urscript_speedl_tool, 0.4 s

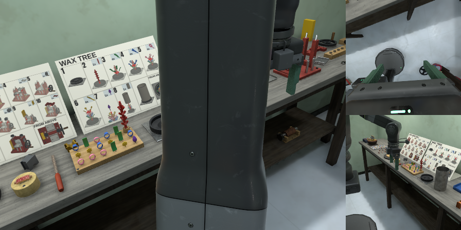R 187 304 520, 0 100 0, 96 0 29, 110. Base. Camera 584, -6 54 84, 99 10 0

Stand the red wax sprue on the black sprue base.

speedl(in_tool([0.001, 0.001, 0.001, 0.00, 0.00, 0.00]), a=5)
rq_move(0)
set_base([0.230, -0.213, 0.166])
